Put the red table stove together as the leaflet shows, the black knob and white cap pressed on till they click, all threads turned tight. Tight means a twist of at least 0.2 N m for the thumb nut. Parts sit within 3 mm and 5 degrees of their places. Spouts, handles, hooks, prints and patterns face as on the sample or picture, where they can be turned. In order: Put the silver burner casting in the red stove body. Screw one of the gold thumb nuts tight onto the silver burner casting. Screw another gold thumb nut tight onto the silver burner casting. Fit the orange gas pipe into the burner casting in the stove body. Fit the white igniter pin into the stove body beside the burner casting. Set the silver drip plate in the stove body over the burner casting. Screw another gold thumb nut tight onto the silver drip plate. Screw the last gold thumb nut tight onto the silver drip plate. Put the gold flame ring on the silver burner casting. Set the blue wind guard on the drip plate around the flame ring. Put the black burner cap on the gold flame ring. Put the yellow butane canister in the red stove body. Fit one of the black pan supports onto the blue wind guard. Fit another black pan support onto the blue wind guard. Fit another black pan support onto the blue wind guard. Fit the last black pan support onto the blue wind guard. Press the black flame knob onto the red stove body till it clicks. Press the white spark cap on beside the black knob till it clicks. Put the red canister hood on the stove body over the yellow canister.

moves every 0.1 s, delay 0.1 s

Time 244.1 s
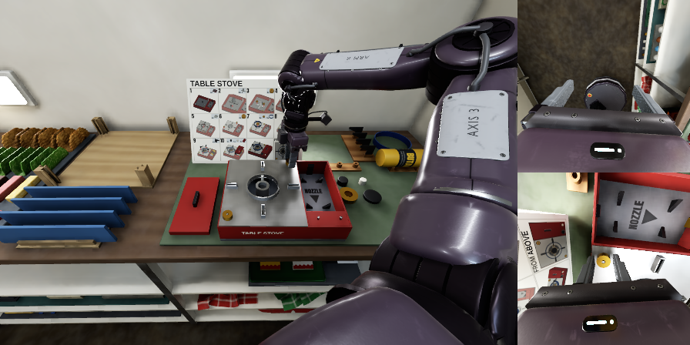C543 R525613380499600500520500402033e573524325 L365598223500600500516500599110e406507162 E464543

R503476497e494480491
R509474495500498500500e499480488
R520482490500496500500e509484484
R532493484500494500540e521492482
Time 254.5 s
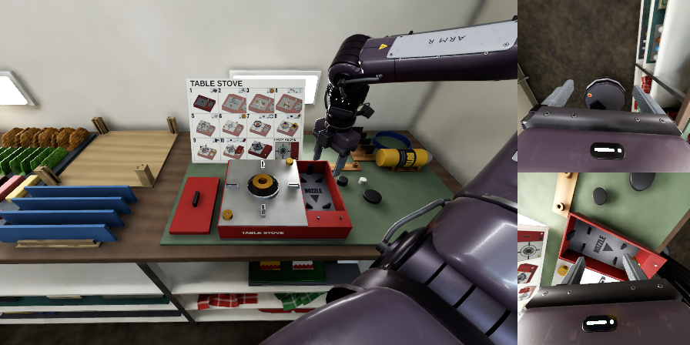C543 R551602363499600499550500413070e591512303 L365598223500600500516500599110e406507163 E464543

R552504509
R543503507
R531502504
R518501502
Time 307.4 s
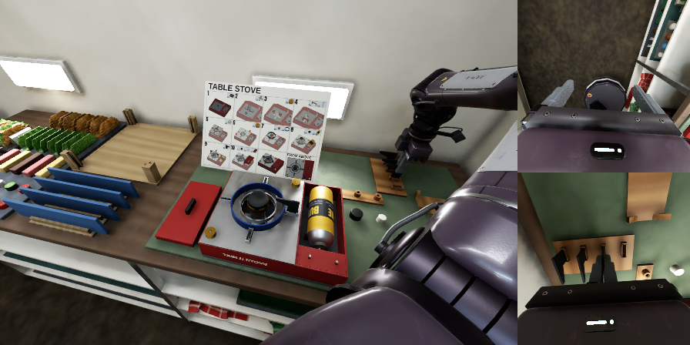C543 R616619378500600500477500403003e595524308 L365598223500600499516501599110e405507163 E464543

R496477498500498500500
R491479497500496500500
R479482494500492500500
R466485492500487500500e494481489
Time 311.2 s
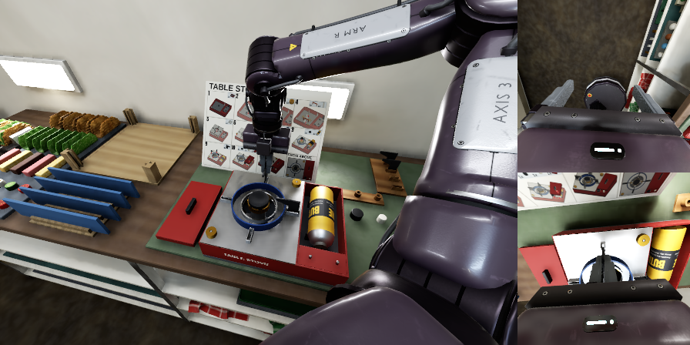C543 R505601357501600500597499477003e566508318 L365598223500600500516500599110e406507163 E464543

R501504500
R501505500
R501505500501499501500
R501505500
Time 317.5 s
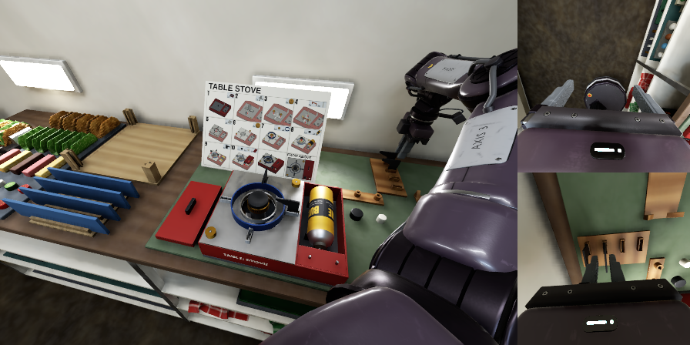C543 R619613389500600500477500403020e587529319 L365598223500600500516500599110e405507163 E464543

hold
hold
hold
R500506498
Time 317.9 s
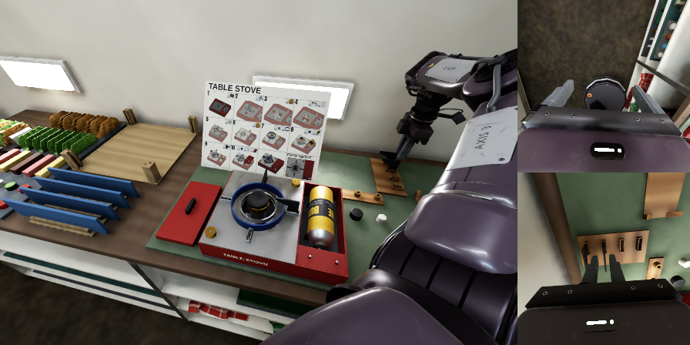C543 R619612389500600500477500403020e587529318 L365598223500600500516500599110e405507163 E464543

R499513497
R499518497500500501500
R500520498
R500517498
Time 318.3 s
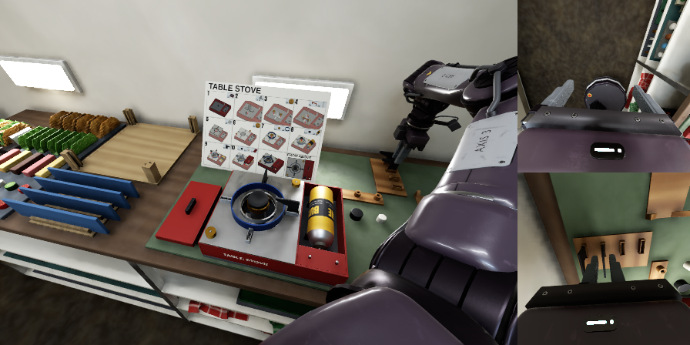C543 R619619388499600500477500403020e589531318 L365598223500600500516500599110e405507163 E464543

R500512498
R500505499
hold
hold
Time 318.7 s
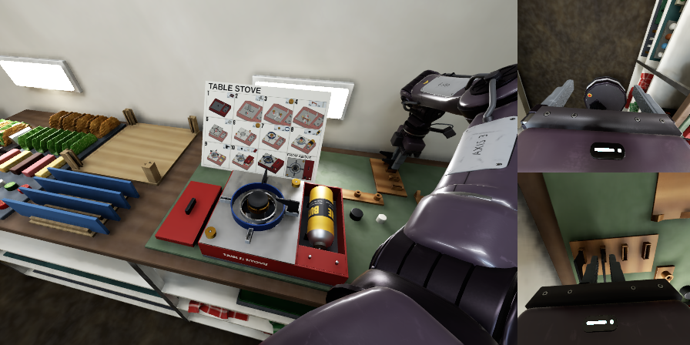C543 R619624388499600500477500403020e590534319 L365598223500600500516500599110e405507163 E464543

R499499498500500500480
hold
hold
hold
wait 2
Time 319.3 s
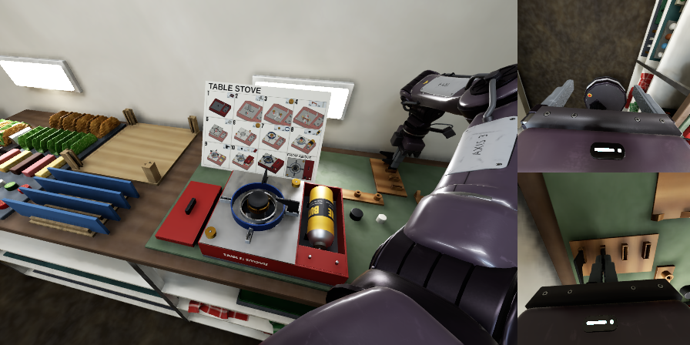C543 R619624388499600500477500403003e590534319 L365598223500600500516500599110e405507163 E464543

hold
hold
R500490498
R500482498
R499478499
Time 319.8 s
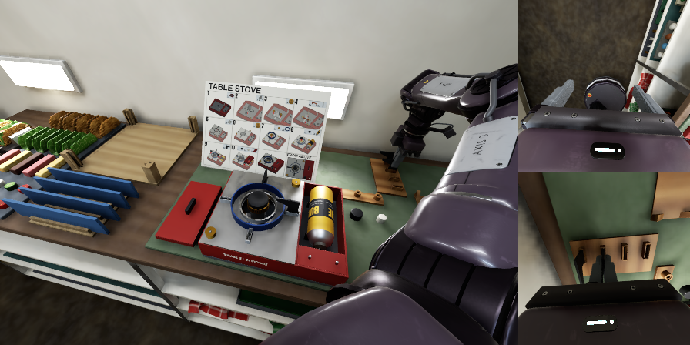C543 R619623388499600500477500403003e589534318 L365598223500600499516501599110e405507163 E464543

R498477498500499500500
R496477497500497500500
R492478496500494500500
R480482492500487500500
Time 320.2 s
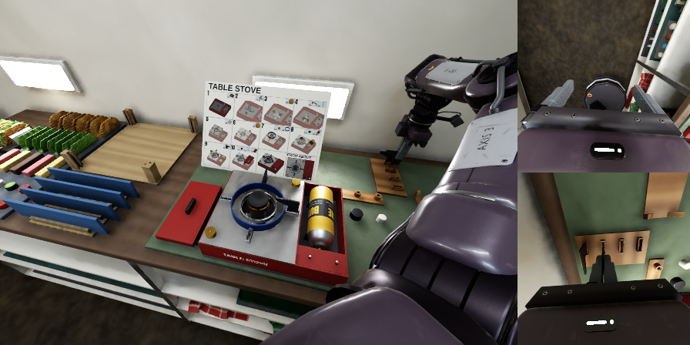C543 R618613388500600500479500402003e588529318 L365598223500600500516500599110e405507163 E464543

R467485487500480499500
R456487483500473500500
R451489481500469500500
R448490481500467500500
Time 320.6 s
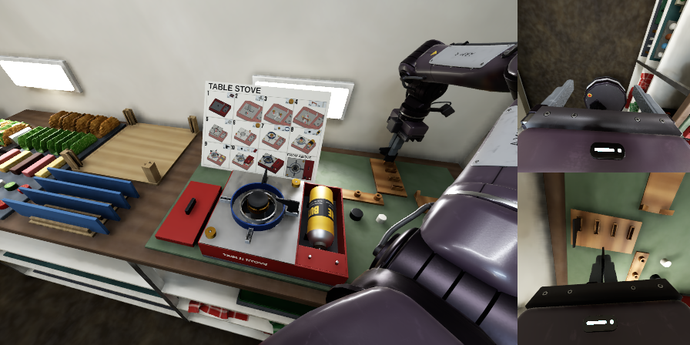C543 R604607384500600500509500400003e591520310 L365598223500600499516501599110e405507163 E464543

R447491481499467500500
R448491481499467500500
R448490481500466501500e491482491
R448490481500466501500
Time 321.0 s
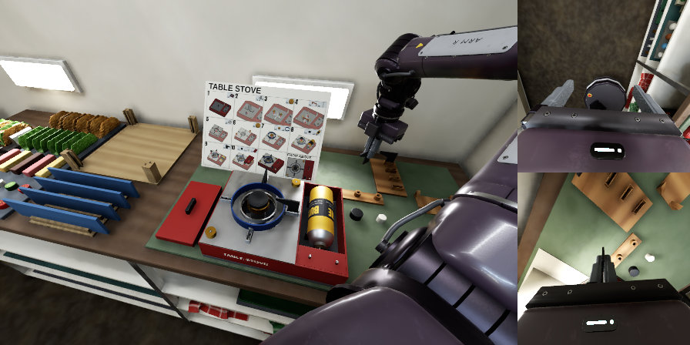C543 R582603376501600500556499417003e590512303 L365598223500600499516501599110e405507163 E464543

R448490481500467501500
R448491481500467501500
R448491481500467500500e490492502
R448491481499467500500e490496506
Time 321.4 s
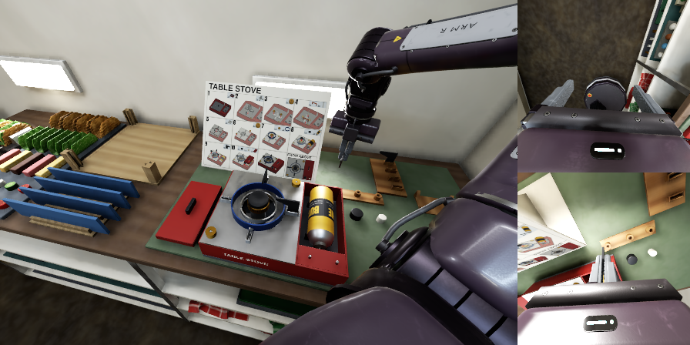C543 R559599368500600500590500456003e586505300 L365598223500600499516500599110e406507163 E464543

R448491482499467501500e490499510
R449491482500467501500e488499511
R449490482500467500500e485498512
R448490481500467500500e481498514
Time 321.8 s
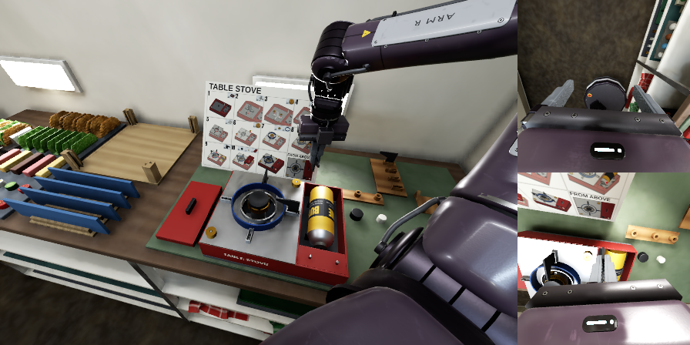C543 R535595360501600500600499506003e582504303 L365598223500600499516501599110e406507163 E464543

R449491481499467501500e479499516
R449491482499467501500e476499517
R449491482500467501500e472497515
R449490482500467501500e468497514
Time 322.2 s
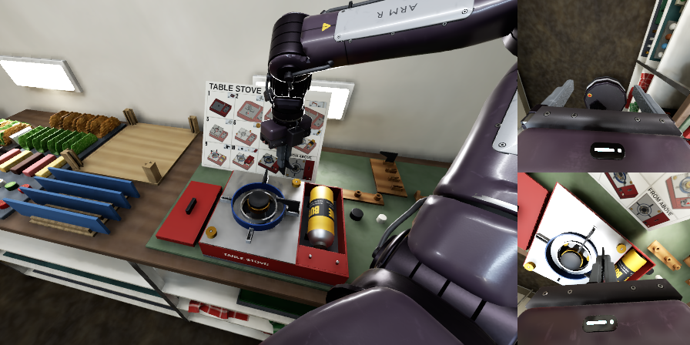C543 R512591352501600500584499555003e573503310 L365598223500600500516500599110e406507163 E464543

R449490482500468500500e465499514
R450493482500468500500e463500513
R453499483499470501500e464502512
R465513487499477501500e471509516
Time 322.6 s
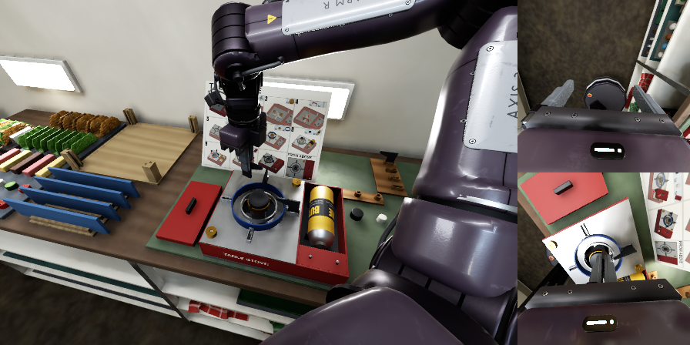C543 R490588344501600501547499588003e558502315 L365598223500600500516500599110e406507163 E464543

R478526492500485501500e480517520
R490529497500493501500e489520519
R499524499e495516513
R502513500e498508506
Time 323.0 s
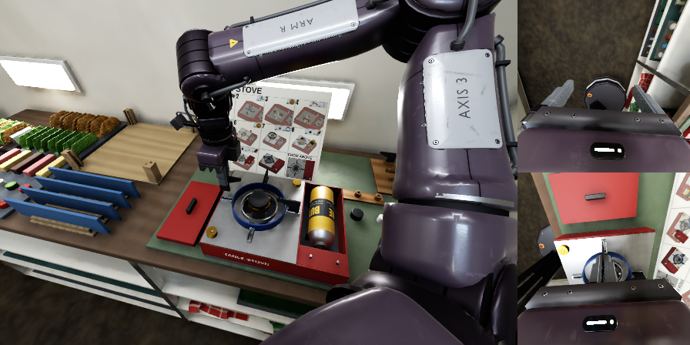C543 R478597340501600500523500597003e549508322 L365598223500600500516500599110e406507163 E464543

Re498502502
hold
R501499499
hold
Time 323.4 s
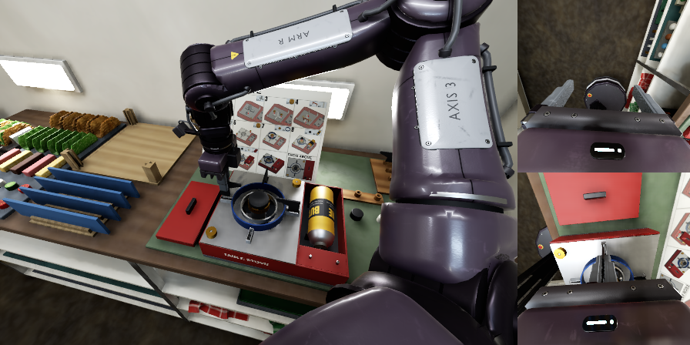C543 R478601340501600500523500597003e549510324 L365598223500600500516500599110e406507163 E464543

R501502500500499500500
R502504500
R502505500
R501505500
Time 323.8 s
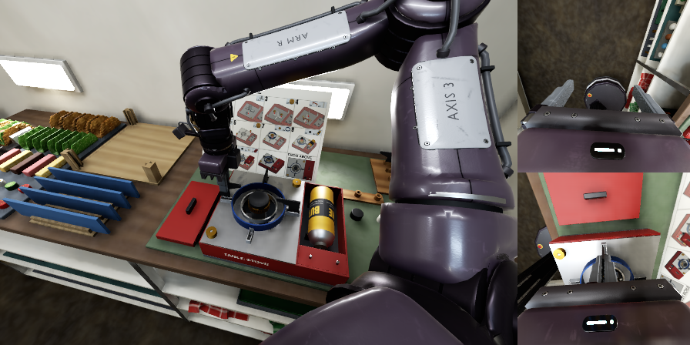C543 R478602340501600500523500597003e549510324 L365598223500600500516500599110e406507163 E464543

R501505500
R501505500
R502505500
R502505500
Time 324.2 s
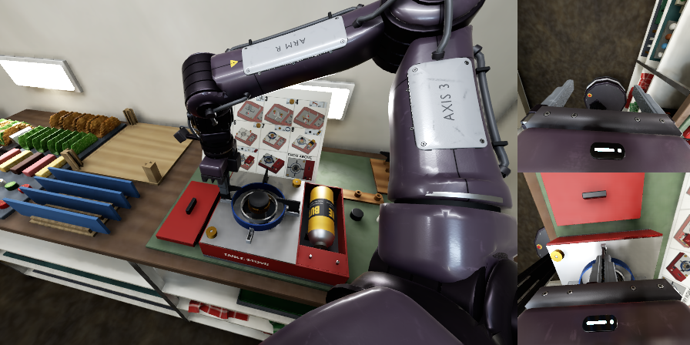C543 R478604340501600500523500597003e548511325 L365598223500600500516500599110e406507163 E464543

R501505499
R501505499
R501505500
R501503500
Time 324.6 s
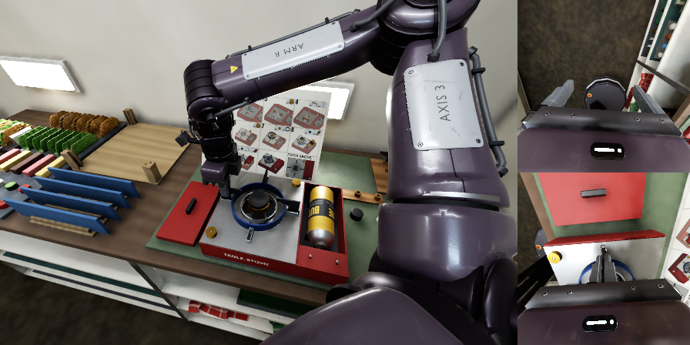C543 R478607340501600500523500597003e547512325 L365598223500600500516500599110e406507163 E464543

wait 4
R501501500
R502501501
hold
hold
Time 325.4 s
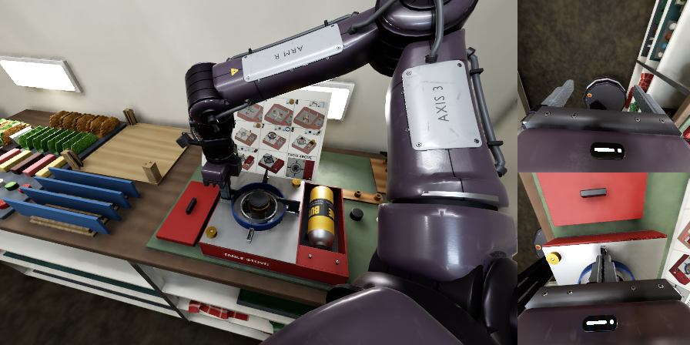C543 R478608341501600500523500597003e548512326 L365598223500600500516500599110e406507163 E464543

R502501500501500500513
hold
hold
hold
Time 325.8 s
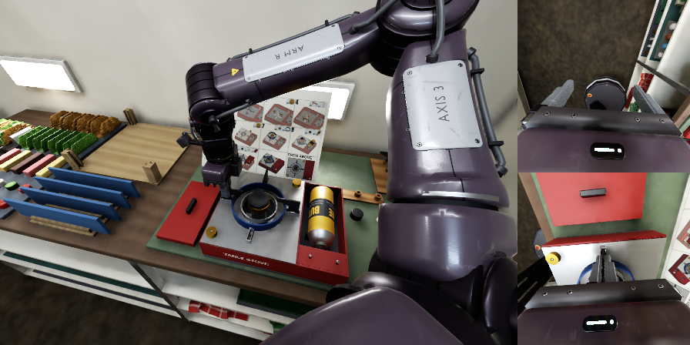C543 R478607341501600500523499597003e548512326 L365598223500600500516500599110e406507163 E464543

hold
hold
hold
R501492499
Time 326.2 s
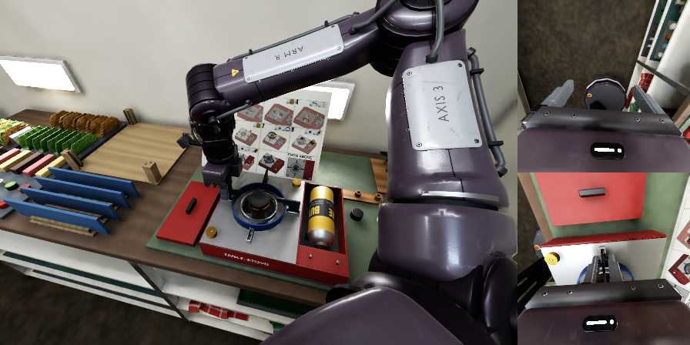C543 R479608341501600501523499597016e548512326 L365598223500600500516500599110e406507163 E464543

R501483499
R502474500
R503469500e504491493
R511472503
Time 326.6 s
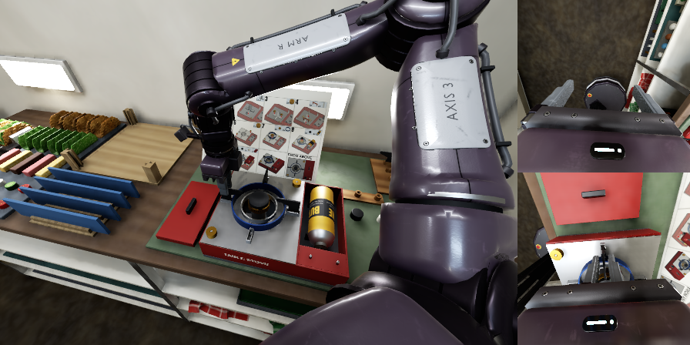C543 R479601341501600501523499597016e549509324 L365598223500600500516500599110e406507163 E464543

R523479508
R536489515
R547500519
R552506520e536507493
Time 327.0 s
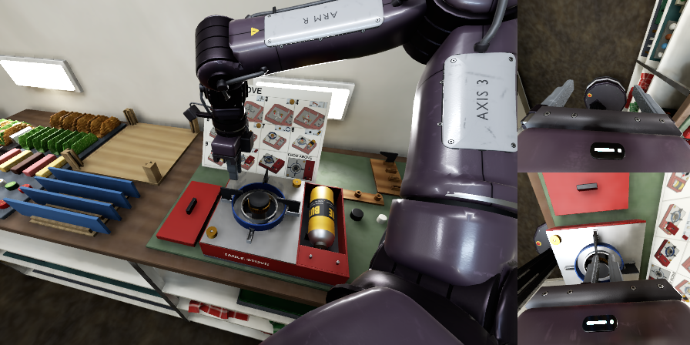C543 R488592345501600501523499597016e558507321 L365598223500600500516500599110e406507163 E464543

R553506521500500500504e533504489
R552505521e527498484
R552505520e524498484
R552505520500500500500e521499485
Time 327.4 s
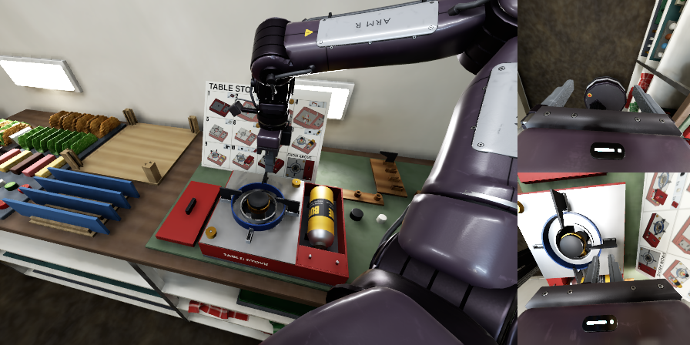C543 R510595354500600500522500597018e573509315 L365598223500600500516500599110e406507163 E464543

R552506521e518500487
R553506521e516503490
R552506521e510499490
R552505521e506496490
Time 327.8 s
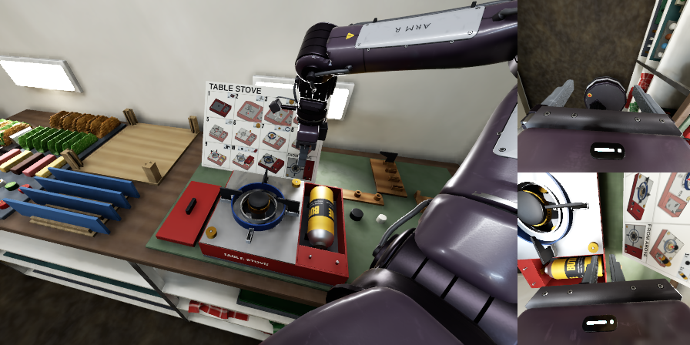C543 R533598363499600500522500597020e583510309 L365598223500600500516500599110e406507163 E464543

R552505520
R552505520
R552506521
R552505521
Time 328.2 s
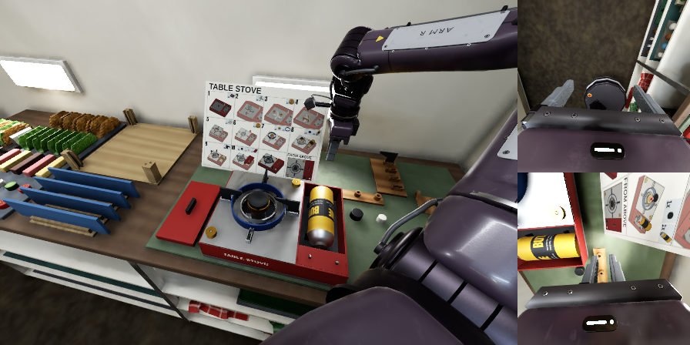C543 R556600373499600500522500597020e586510306 L365598223500600500516500599110e406507163 E464543

R552506520
R551505520
R551505520
R551505520
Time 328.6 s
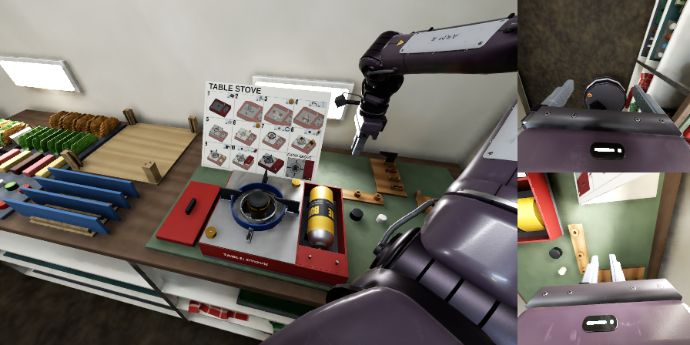C543 R578603382499600500522500597020e586513309 L365598223500600500516500599110e405507163 E464543

R551506520
R551506520
R551506520
R549506519501500500500
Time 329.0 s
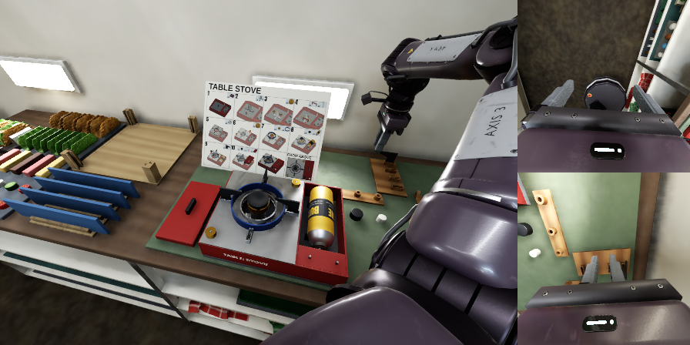C543 R598605390500600500522500597020e581519317 L365598223500600500516500599110e405507163 E464543

R545507518
R533510513
R518515506
R506512501
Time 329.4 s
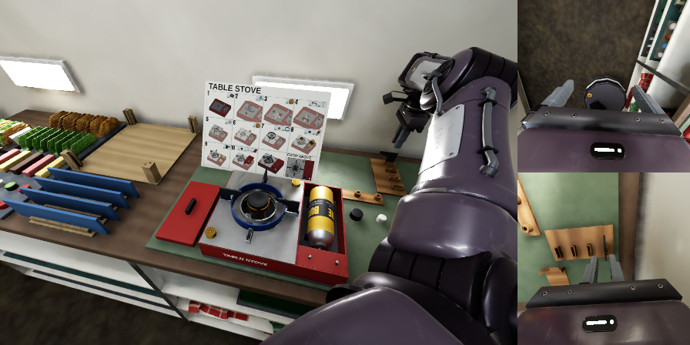C543 R620610399499600500522501598020e578533327 L365598223500600500516500599110e405507162 E464543

R501504499
hold
hold
hold
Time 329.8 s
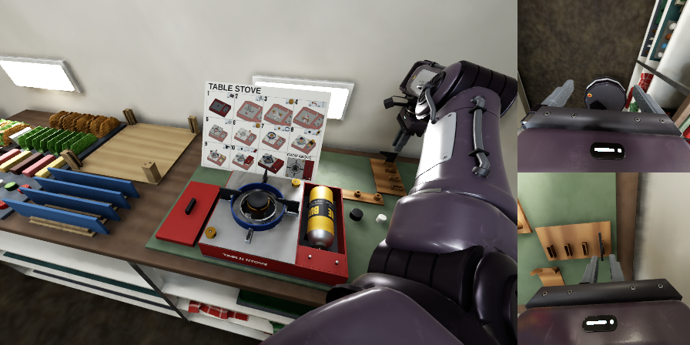C543 R622613400499600500522500597020e579536327 L365598223500600500516500599110e405507163 E464543

hold
R499499498
R498498497
hold
hold
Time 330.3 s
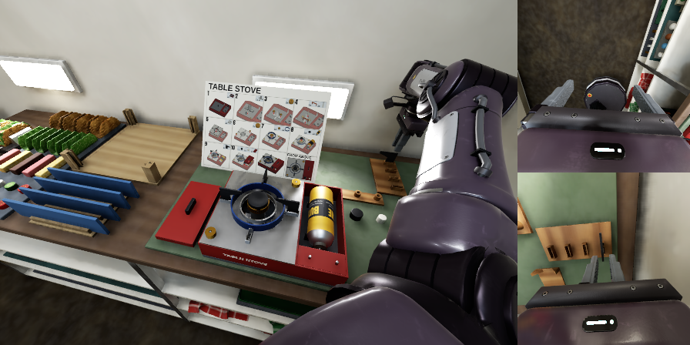C543 R621613400500600500522500597020e579536327 L365598223500600499516500599110e405507163 E464543

hold
R500506498
R499513497
R500517497
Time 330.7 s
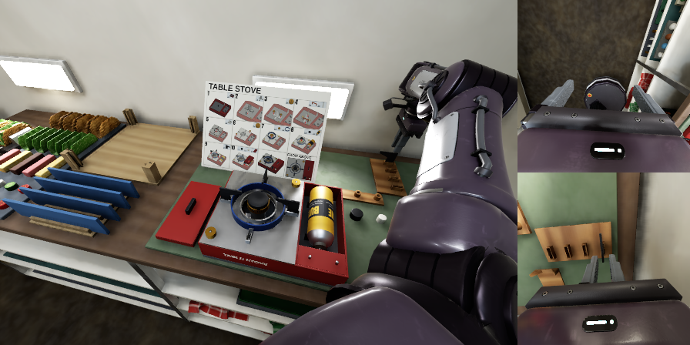C543 R621615400500600500522500597020e579536327 L365598223500600500516500599110e405507163 E464543

R500518498500500499500
R500516498
R500510498
R499505498
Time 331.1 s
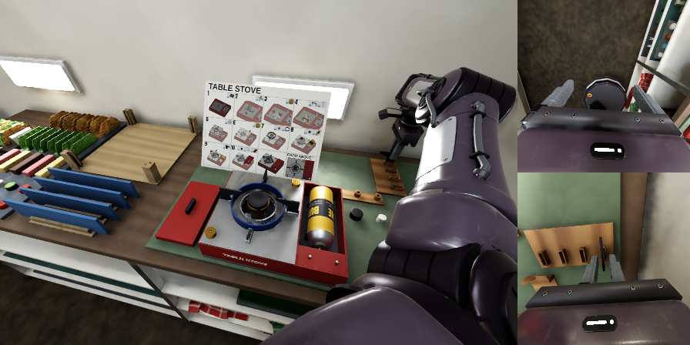C543 R621623399500600500522500597020e580539327 L365598223500600499516500599110e405507163 E464543

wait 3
R500498498500500500480
hold
R500498499
hold
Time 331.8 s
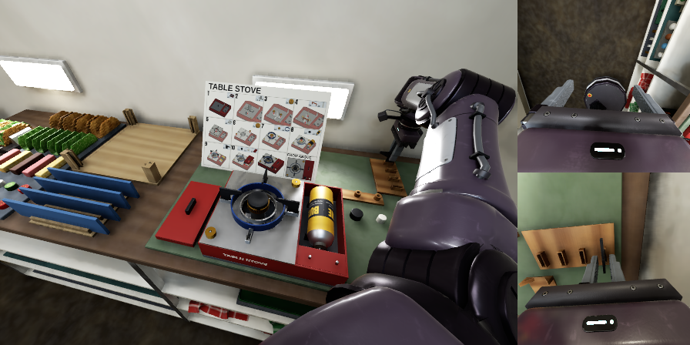C543 R621624399500600500522500597020e580539327 L365598223500600500516500599110e405507163 E464543

hold
hold
hold
hold
R500491498
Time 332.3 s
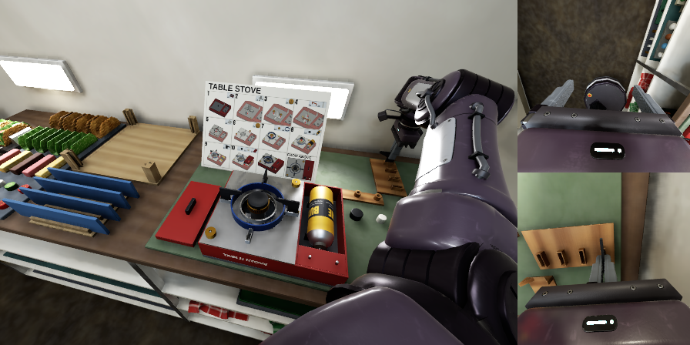C543 R621624399500600500522500597003e580539327 L365598223500600500516500599110e405507163 E464543

R500483498
R499478498
R498477498
R496477496500501500500
